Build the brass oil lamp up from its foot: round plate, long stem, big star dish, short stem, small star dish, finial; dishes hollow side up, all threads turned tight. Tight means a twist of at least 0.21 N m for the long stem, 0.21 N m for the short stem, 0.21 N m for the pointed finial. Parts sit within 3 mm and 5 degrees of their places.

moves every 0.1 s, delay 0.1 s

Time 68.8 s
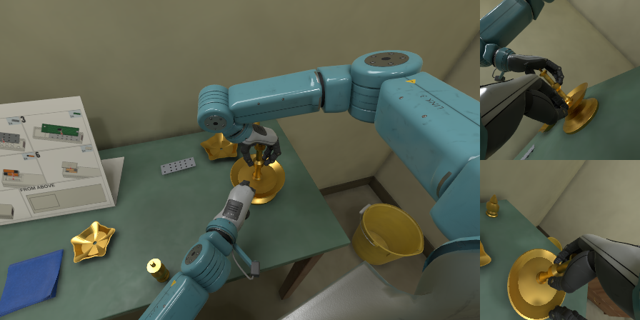C549 R511615351500600499596500529026t514524624i522565625m504565626e555551333 L504628331522574563475567430000t514458623i521449625m504449625e443612226 E472549

R498500500500449500500t500496500i499508499m501509499
R498500500500447500500t501498500i500506500m501509499
R499500500500447500500m500505500e537487494
R499500500500447500500m500501500
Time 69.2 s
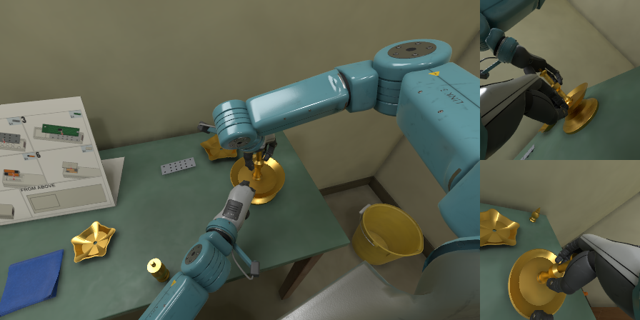C549 R510615351500600500558500582037t514520624i521572625m504572625e565547333 L504629331522574563475567430000t514458623i521449625m504449625e443612226 E472549

R499500499500447500500
R500500498500447500500m500499500e546491483
R500500499500447500500
R500501499499448500500
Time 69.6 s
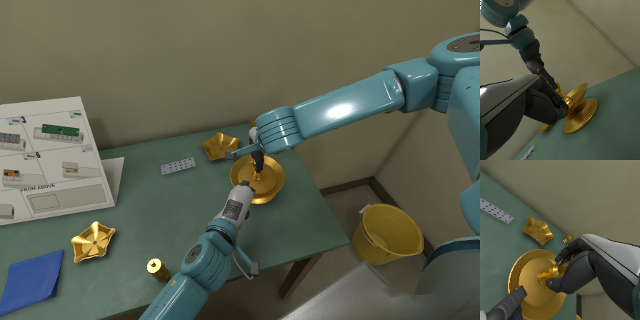C549 R510615350500600500483500599038t515520624i521573625m504573625e583542328 L504629331522574563475567430000t514458623i521449625m504449625e443612226 E472549

R501500500499453500500
R501500500499459500500e514489491
R501500501500462501500
R500500501500467501500
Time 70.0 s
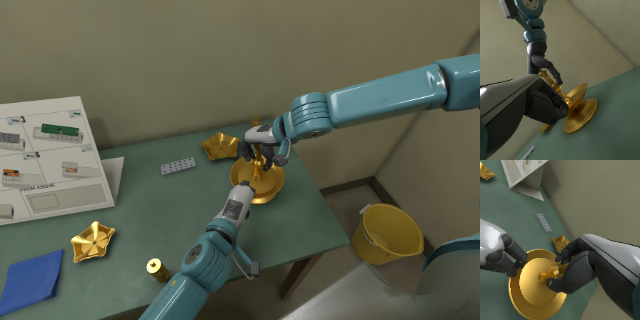C549 R510615349501600500423501564038t515520624i521573625m504573625e594539322 L504629331522574563475567430000t514458623i521449625m504449625e442612226 E472549

R500500501500471500500
R500500501500472500500e495501503
R500500501500472500500e498514502
R501501500500468500500e496522503
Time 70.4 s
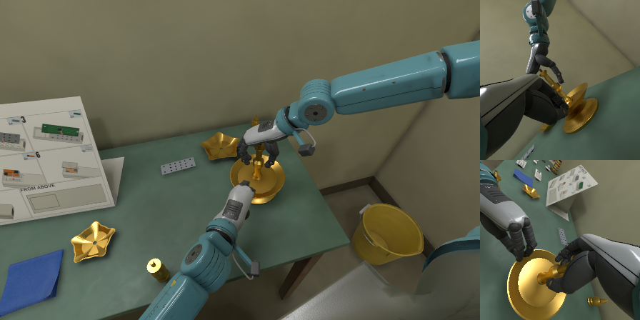C549 R510615350501600500403500525038t515520624i521573625m504573625e594536322 L504629331522574563475567430000t514458623i521449625m504449625e443612226 E472549

R501501499500464500500e492524505
R501500499500460500500
R501500499499454500500
R500500500499448500500
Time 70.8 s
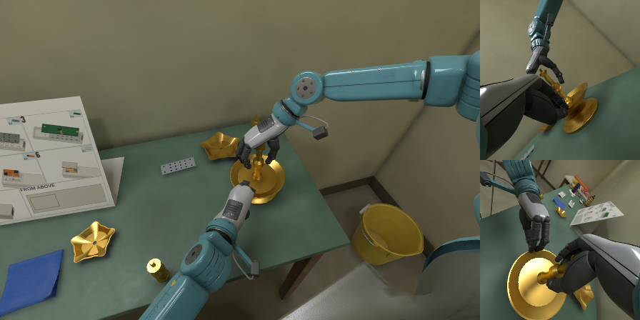C549 R510615349501600500403501474038t515520624i521573625m504573625e590544324 L504628331522574563475567430000t514458623i521449625m504449625e443612226 E472549

R500500500500446500500
R501500500500446500500
R501501501500447500500e452501513
R501501501501447499500
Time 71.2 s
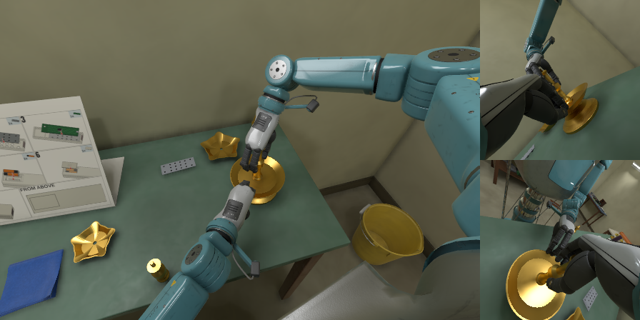C549 R511615349499600500449499414038t515520624i521573625m504573625e573548331 L504628331522574563475567430000t514458623i521449625m504449625e443612226 E472549

R501500502501446499500e456494506
R501500502501446499500t500503500i500496500m500497500
R501500503501446499500t500499500i500495500m500496500e467493502
R501501503501446499500i500495500m500496500
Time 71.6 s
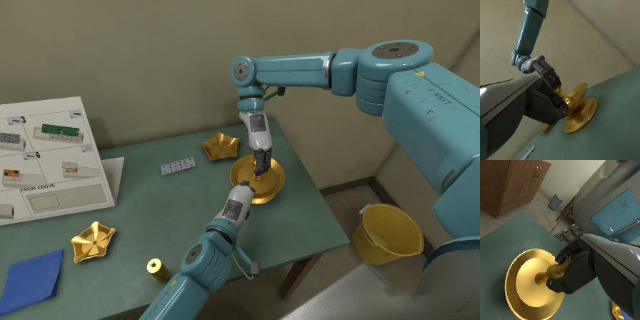C549 R511615349498600499524499403037t515521624i521572625m504572625e555547334 L504629331522574563475567430000t514458623i521449625m504449625e443612226 E472549

R500500503501446499500i500495500m500496500
R500500502501453499500i500495500m500496500e490490500
R500500501501473500500i500495500m500496500
Ri500495500m500496500
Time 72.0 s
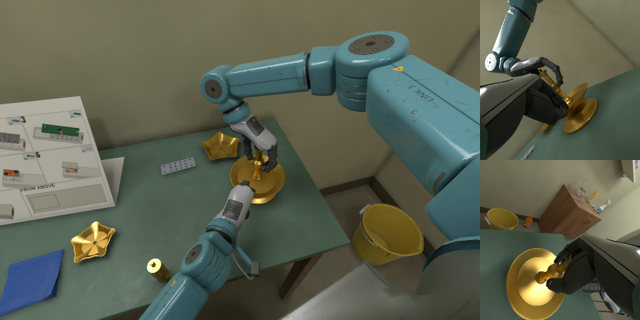C549 R511615350500600499584500446032t515519624i521566625m504567625e548544334 L504629331522574563475567430000t514458623i521449625m504449625e443612226 E472549

R500500501i500500499m500496501
Ri500501499m500496500
R499500501500500500500m500495500
R500500501500502500500t500505500i500496500m500498499
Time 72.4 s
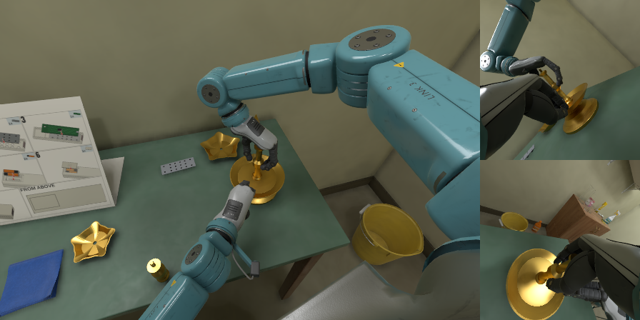C549 R511615350500600500588500453030t515519624i521565625m504563626e548543334 L504629331522574563475567430000t514458623i521449625m504449625e443612226 E472549

R500500500500519500500t501515498i499489498m500495498
R500501499500540500500t502525494i499483495m501492496
R499501499500551500500t503527492i499482493m501490496e512508500
R499501499500553500500t503522494i499485494m500492496
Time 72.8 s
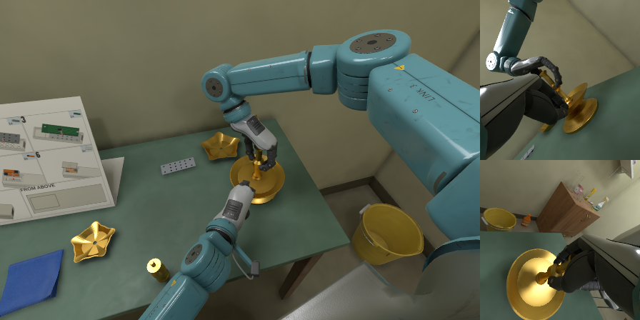C549 R511615350500600500572500430022t515524624i521562625m504561625e549545334 L504629331522574563475567430000t514458623i521449625m504449625e443612226 E472549

R500501499500553500500t503525492i498482493m500489496
R500501499500553500500t504526492i498481493e534502497
R499501499500552500500t504528491
R499501500500552500500i499481493
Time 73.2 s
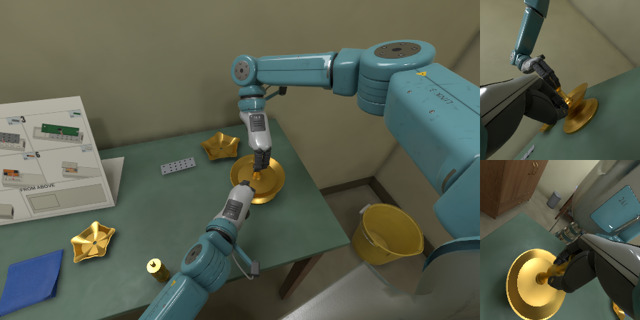C549 R511615349500600500501500400021t514524624i521561625m504560625e560547334 L504629331522574563475567430000t514458623i521449625m504449625e443612226 E472549

R500501500500553501500e548498489
R500501500500553501500
R500502500500553500500
R500502500500552500500e539492483
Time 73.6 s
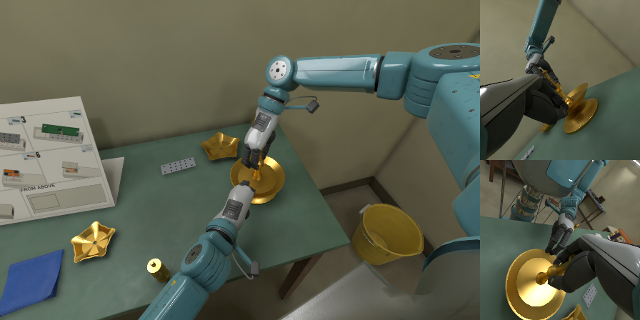C549 R510615350500600501431500428021t514524624i521561625m504560625e578547329 L504629331522574563475567430000t514458623i521449625m504448625e443612226 E472549

R500501500500547500500
R501502500500542500500e524487487
R501502500500539500500
R501502499500534500500
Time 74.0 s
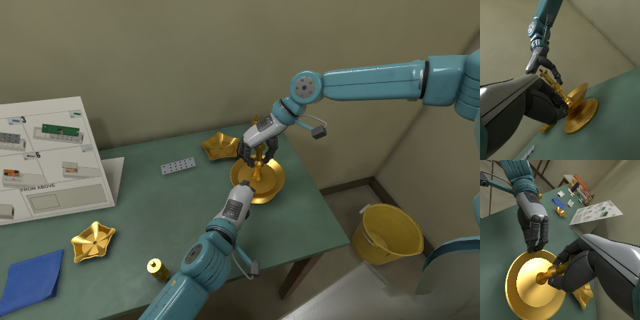C549 R510615350501600500401501490021t514524624i521561625m504560626e592543323 L504629331522574563475567430000t514458623i521449625m504448625e443612226 E472549

R501502499500531500500e508490495
R501502499500530500500
R501502499500531499500t506528490
R501502499500533499500
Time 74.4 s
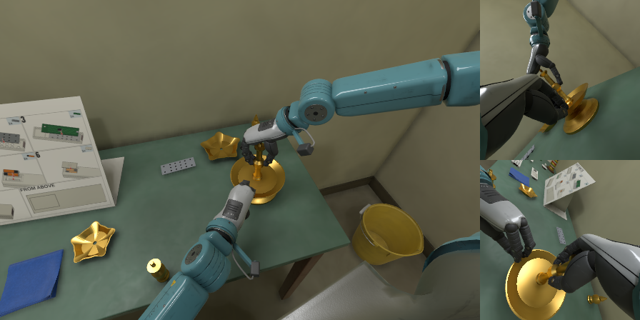C549 R510615350500600500407500537021t513524624i521561625m504561626e596539321 L504628331522574563475567430000t514458623i521449625m504448625e443612226 E472549

R500501499501535499500
R500501499501541500500
R500501500501548500500e478508514
R500501500500552500500
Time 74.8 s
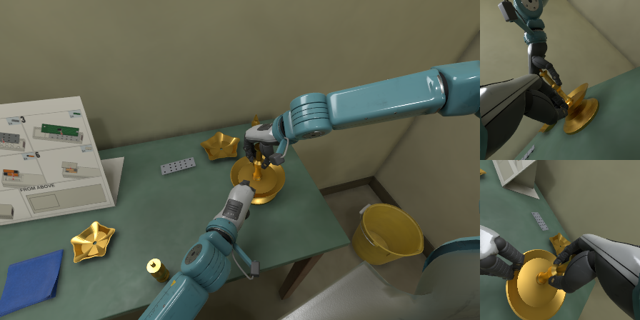C549 R510615350500600500439500579021t513525624i521562625m503561626e594543322 L504628331522574563475567430000t514458623i521449625m504448625e443612226 E472549

R500501499500553499500e457507521
R500501499500553499500
R500501499500553499500t507527491i499480492
R500501499500553499500e453511512
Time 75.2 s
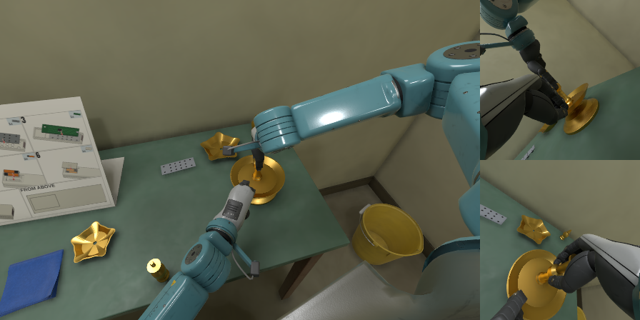C549 R510615351499600499511501599021t514525624i521562626m504561626e578546329 L504629331522574563475567430000t514458623i521449625m504448625e443612226 E472549

R500501498500553498500t507524493i499482493e455508509
R500501498500553498500t504511497i499492497m500495498e459504507
R500501498500552499500t502500500i500501500m500499500
R500501497499538499500t502499500m500499500
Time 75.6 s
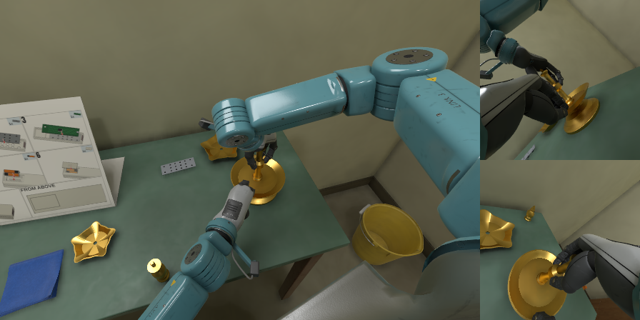C549 R511615351499600500578501563022t510525623i521561625m504563626e561549333 L504628331522574563475567430000t514458623i521449625m504448625e443612226 E472549

Rt502498500i499502500m500499499
R499500498500488499500t501497500i499501500m500500499e502494500
R499500499500463499500t501495500i499503500m500502499
R499499500500450499500t501494501i500508500m500510499
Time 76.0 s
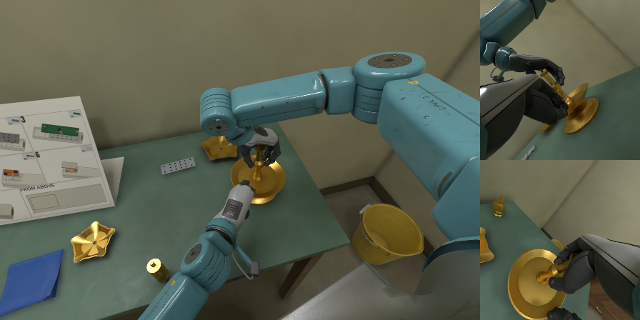C549 R511616350500600500591501541027t512523623i521566626m503565626e557551333 L504628331522574563475567430000t514458623i521449625m504448625e443612226 E472549

R499500501500446500500t502498501i500508499m501510499e534485497
R499500501500446500500i500505499m501506499
R499500500500447500500t501502500i500501500m500501500
R499500500500447500500i500499500m500499500
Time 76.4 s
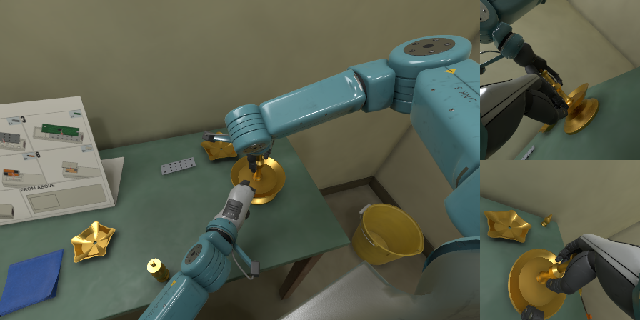C549 R510615350500600500537500593040t514519624i521574625m504574625e570545332 L504628331522574563475567430000t514458623i521449625m504448625e443612226 E472549

R500500500500447500500t501501500e545490482
R500500500500447500500m500499500
R500500500500447500500
R501501501499452500500
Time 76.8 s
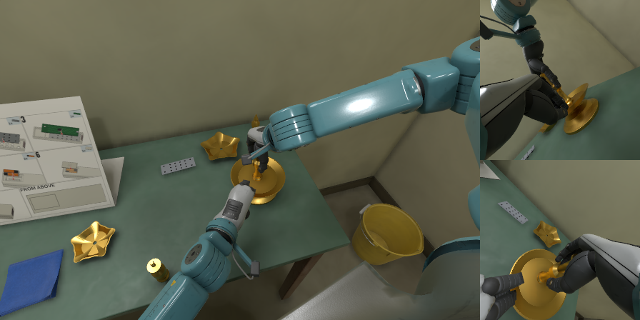C549 R510615350501600500461500592038t515520624i521573625m504573625e589541325 L504628331522574563475567430000t514458623i521449625m504448625e443612226 E472549

R501500501499460500500e512490492
R500500501500465501500
R499500501500468501500
R500500501500471500500
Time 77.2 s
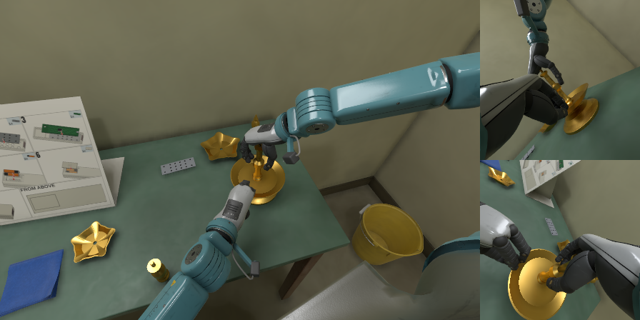C549 R510616350501600500414501551037t515521624i521573625m504573625e595538321 L504628331522574563475567430000t514458623i521449625m504448625e443612226 E472549

R500500501500472500500
R500500501500472500500e496511503
R500500500500469500500e496522503
R501501499500462499500
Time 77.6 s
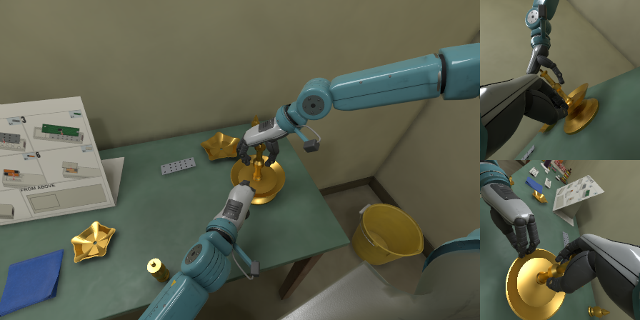C549 R510615350500600500401500512037t515521624i521573625m504573625e593538322 L504628331522574563475567430000t514458623i521449625m504448625e443612226 E472549

R500501499500457500500
R499500499499452500500
R500500500499449500500
R500500500500449500500
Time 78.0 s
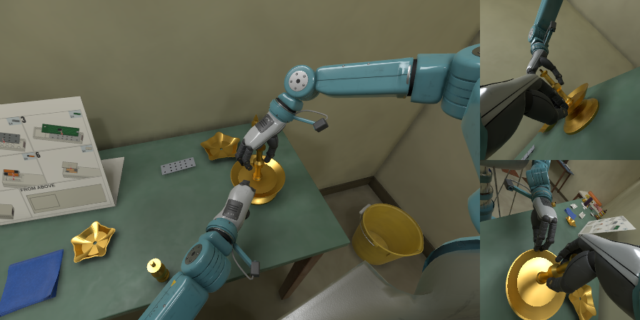C549 R510615350500600500412501453037t515521624i521573625m504573625e585545327 L504628331522574563475567430000t514458623i521449625m504448625e443612226 E472549

R500500500500454500500
R501500500500470500500
R501500501500486499500
R501501501501496499500
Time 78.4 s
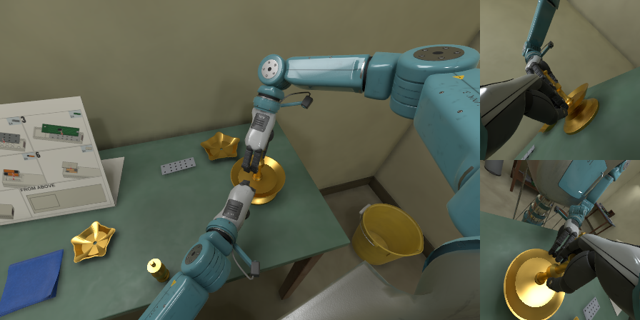C549 R510615349499600499456499410037t515520624i521573625m504573625e571548332 L504628331522574563475567430000t514458623i521449625m504448625e443612226 E472549

hold
hold
R500500500
hold
hold
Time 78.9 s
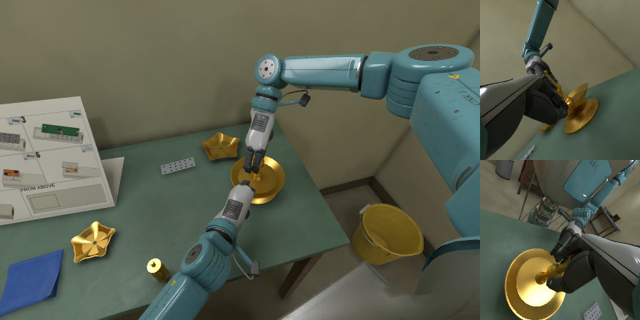C549 R510615349500600500459500409037t515521624i521573625m504573625e570548332 L504628331522574563475567430000t514458623i521449625m504448625e443612226 E472549

R501500501
Rt500503500i500497500m500497500
R501500501t500504500i500495500m500495500
Rt500504500m500495500
Rt500504500i500495500m500495500
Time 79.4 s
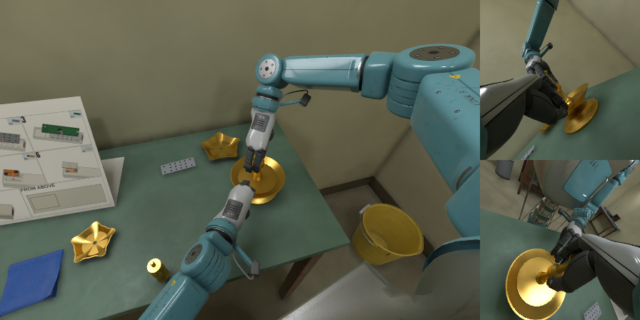C549 R511615350500600500459500409033t515522624i521570625m504570625e570548332 L504628331522574563475567430000t514458623i521449625m504448625e443612226 E472549

Rt500499500i500495500m500495500
R500501500i500495500m500495500
Ri500495500m500495500
Ri500501500m500495500
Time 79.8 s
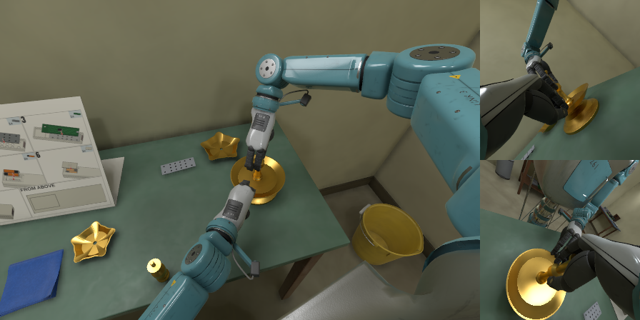C549 R511615350500600500459500409027t515522624i521565626m504564625e570548332 L504628331522574563475567430000t514458623i521449625m504448625e443612226 E472549

Rt501508499i500496499m500498499
Rt501519495i500489496m500496497
Rt502522494i500486495m500494497
hold
Rt502520495i499487496m501493498
hold
Rm501493497
hold
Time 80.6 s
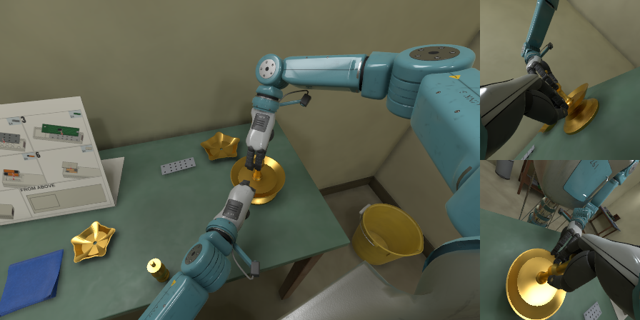C549 R511615350500600500459500409022t515525624i521563625m504562625e570548332 L504628331522574563475567430000t514458623i521449625m504448625e443612226 E472549

hold
R500500500500519500500e516496496
R500500500500535500500
R500500500500528501500t503522493i499486495m500492497
R499500501t508525492i499486494m500490496
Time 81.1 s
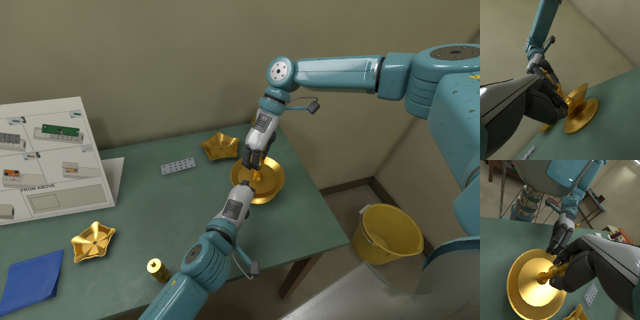C549 R511615350500600500433500425022t510525624i522561625m504563625e576547330 L504629331522574563475567430000t514458623i521449625m504448625e442612226 E472549

Rt511528491i498485494m500489496
Rt511529490i498484494m500488495
R499500501500501500500t511529490
R499500501500506500500t512529490
R499500501500510500500
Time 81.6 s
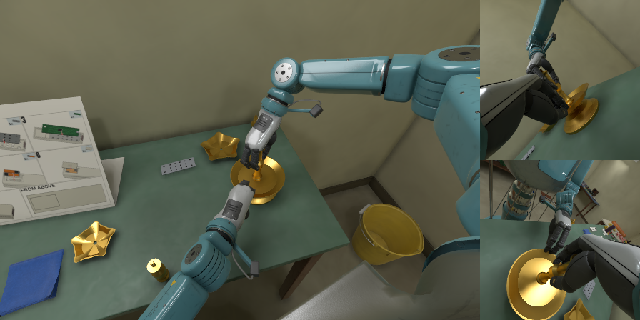C549 R511616350500600500430500429021t510526624i522561625m504563625e579547329 L504629331522574563475567430000t514458623i521449625m504448625e443612226 E472549

R499500501500508500500
hold
Rt513529490i498482493
hold
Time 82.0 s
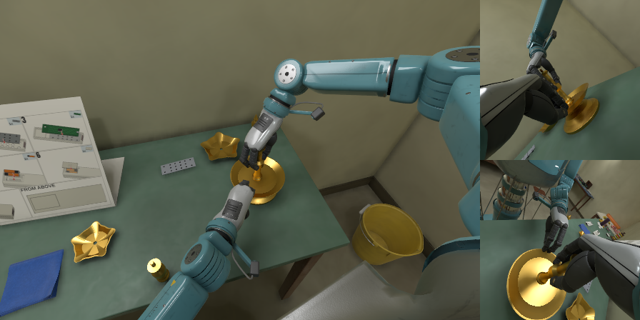C549 R511615350500600500424500435021t510526624i522561625m503562625e581547328 L504629331522574563475567430000t514458623i521449625m504448625e443612226 E472549

R500500501500502500500
R500500500500507500500t514529490
R500500500500511500500
R500500500500508501500
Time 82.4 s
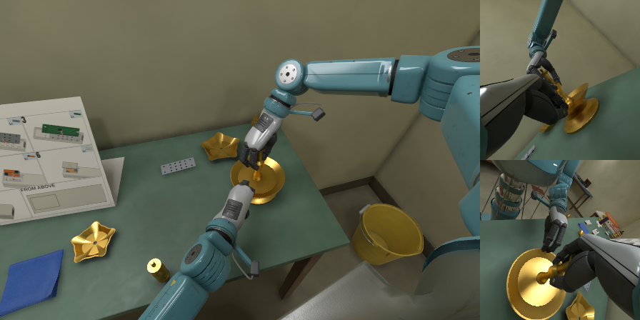C549 R511615350500600500421500438021t511526624i523561625m503562625e582547328 L504629331522574563475567430000t514458623i521449625m504448625e443612226 E472549

Rt515530489m501490496
hold
hold
R499500500500507500500t517530489
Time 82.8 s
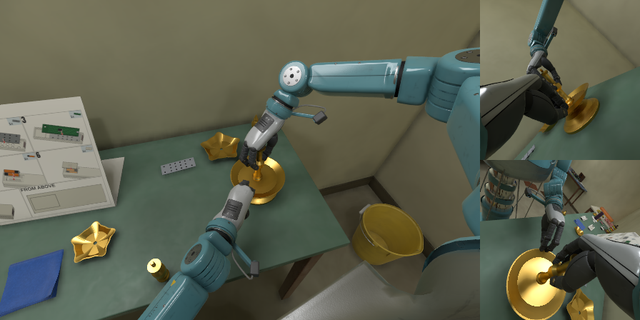C549 R511615350499600500418500443021t511526624i524561625m504562625e584547327 L504629331522574563475567430000t514458623i521449625m504448625e443612226 E472549

R499500500500512500500e508495497
R500500500500510500500
Rt518530488i496482492
hold
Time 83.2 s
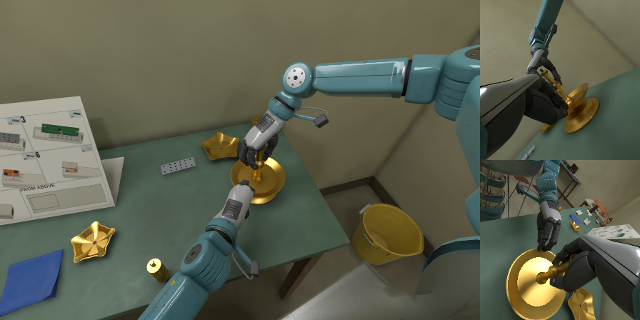C549 R511615350500600500412500452021t510526624i524560625m504562625e586545326 L504628331522574563475567430000t514458623i521449625m504448625e442612226 E472549

hold
R499500501500507500500t518531488i498483493
R499500503500512500500t505526491m501489495
R501499505501510500500t490512496i500485494m501490496
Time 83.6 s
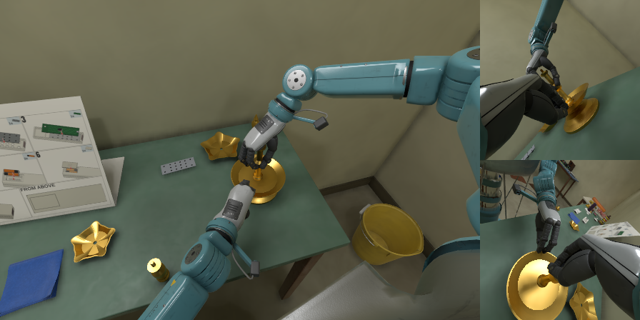C549 R510615349500600499410500457000t530549616i520555623m504558624e587545326 L504628331522574563475567430000t514457623i521449625m504447626e443612226 E472549

Rt489504500
Rt490505499i499486495m500490497
Rt491507498i499485494m500490497
Rt493506498
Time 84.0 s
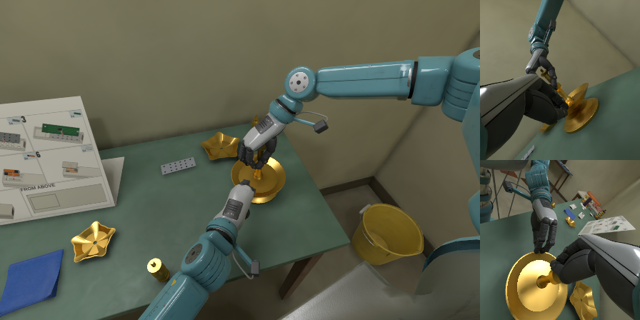C549 R510615349500600499407500463000t528550617i520554624m504557624e588545325 L504628331522574563475567430000t514457623i521448625m504447626e443612226 E472549

Rt494498502i499493497m501496498 Lm500505498
Rt491482506i499507501m500508500 Lt502501501i500502499m500504499
Rt490473506i500516501m500515500
Rt490470506i500519501
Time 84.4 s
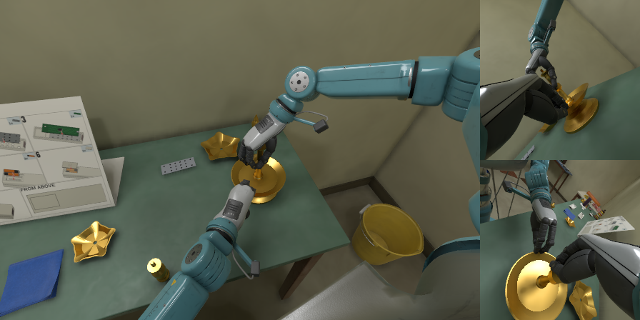C549 R510615349500600500407499463000t528548618i521557624m504561625e588545325 L504628331522574563475567430000t514458623i521448625m504447626e443612227 E472549

Rt487467506m500510501 Li500503499
Rt486469503m500504500 Lm500505497
Rt485481500
Rt496500500
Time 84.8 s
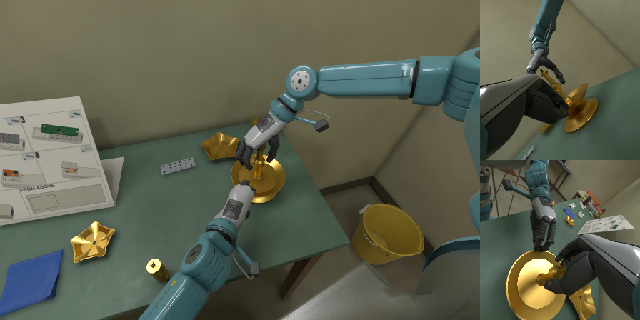C549 R511615350500600500407500463046t515512624i521574625m504573625e588545325 L504628331522574563475567430000t514459624i521449625m504446627e443612226 E472549

Rt502509500
Rt504511500
hold
Rt501503500
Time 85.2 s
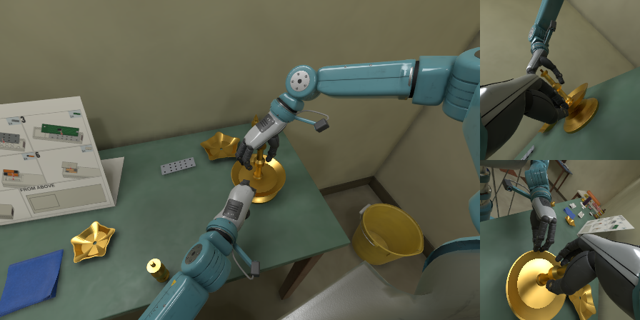C549 R511615350500600500407500463041t514518624i521574625m504574625e588545325 L504628331523574563475567430000t514459624i521449625m504446627e443612226 E472549

hold
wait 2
R501500502
R502500504t501502500i500498500m500498500
Rt500504500i500496500m500495500
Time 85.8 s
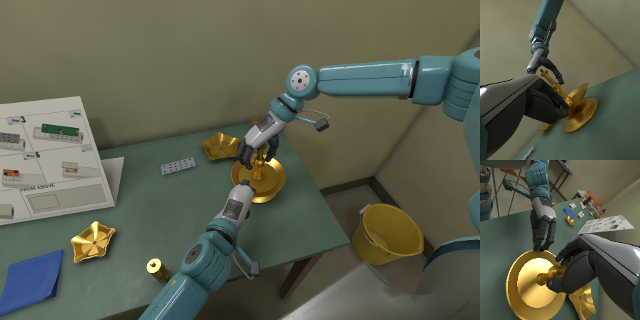C549 R511615350500600500407500463039t515520624i521574625m504574625e588545325 L504628331523574563475567430000t514459624i521449625m504446627e443612226 E472549

Ri500496500
R500500500t500504500i500496500m500495500
Rt500503500i500496500m500495500
Rt500503500i500496500m500495500
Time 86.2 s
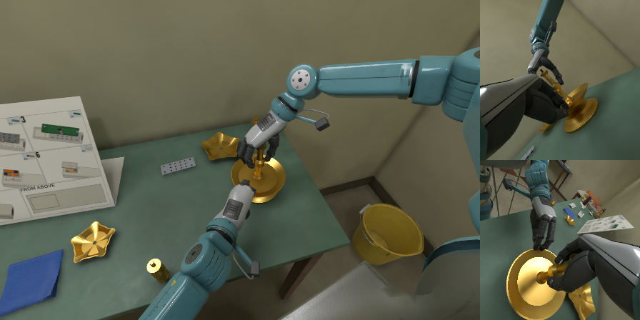C549 R511615351500600500407500463030t515524624i521569625m504568625e588545325 L504628331523574563475567430000t514459624i521449625m504446627e443612226 E472549

Rt500498500i500496500m500495500
Rt500498500i500496500m500495500
Ri500496500m500501500
Rt500502500i499500500m500499499
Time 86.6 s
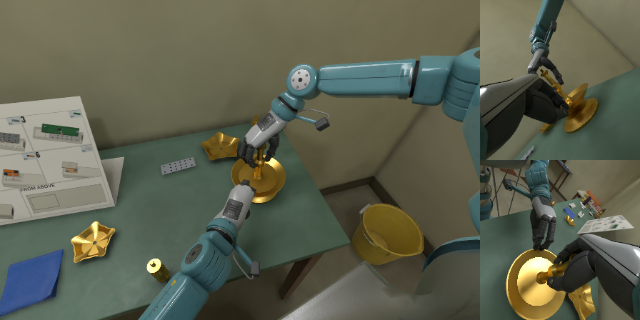C549 R511615351500600500407500463026t515522624i521565625m504563626e588545325 L504628331523574563475567430000t514459624i521449625m504446627e443612226 E472549

Rt501513498i499494498m501496498
Rt502521495i499488496m501492497
Rt502518496i500489497
Rt502519494i500488496m500492497
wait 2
R500500501500519500500
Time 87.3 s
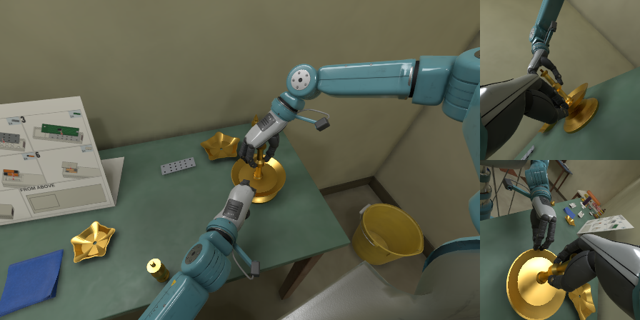C549 R511615351500600500407500463022t515526624i521564625m504563625e588545325 L504628331523574563475567430000t514459624i521449625m504446627e443612226 E472549

R500500501500536500500
R500500501500528500500t503520494i499488496
Rt507523493i498487495m501490496
Rt510526492i498485495m501488496
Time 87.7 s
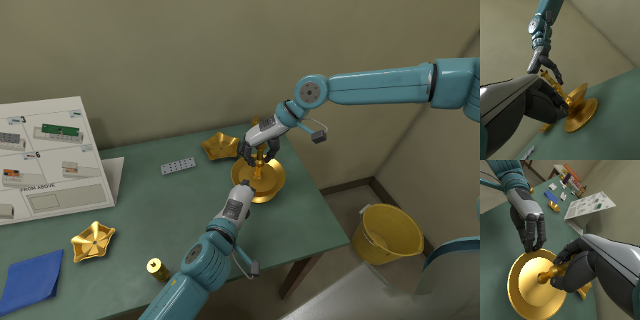C549 R511615351500600500400500496022t510526623i522562625m504564625e593544322 L504628331522574563475567430000t514459624i521449625m504446627e442612226 E472549

Rt510527491i498485494m500488495
R500500502501502500500t511527491m500488495
R500500502501507500500e502494499
R500499502500511501500
R500499502500508501500t512528490
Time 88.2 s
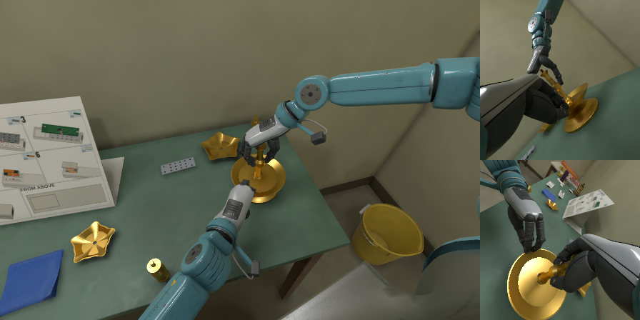C549 R511615350500600500400500500021t510526623i522562624m504564625e594543322 L504628331522574563475567430000t514459624i521449625m504446627e443612226 E472549

hold
Rt515528490
hold
R500499502500502500500
R500499502500507500500
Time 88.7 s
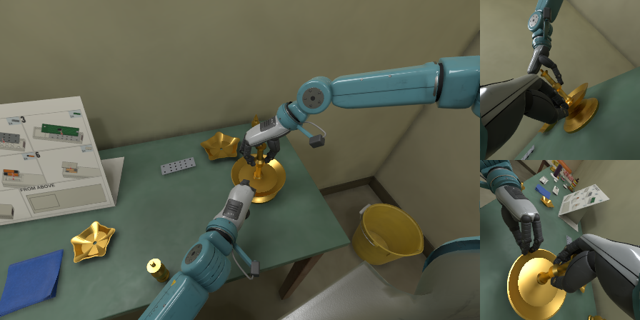C549 R511615350500600500400500506021t509527623i522562624m504564625e595542321 L504628331522574563475567430000t514459624i521449625m504446627e443612226 E472549

R500499502500512500500t516528490
R500499502500510500500
Rt518528490
hold
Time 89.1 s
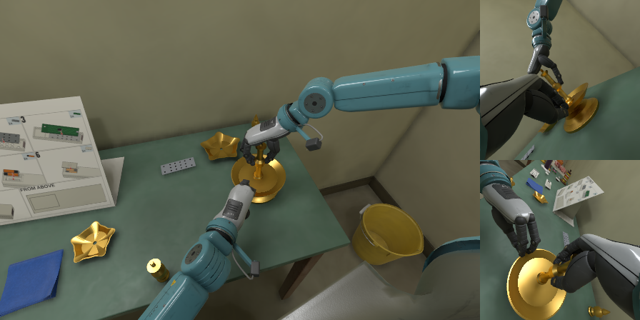C549 R511615351500600500401500517021t509527623i522562624m504564625e596541321 L504628331522574563475567430000t514459624i521449625m504446627e443612226 E472549

hold
R500500502501507500500t519529489i498485494
R500500502501512500500
R500499502500510500500
Rt520529489
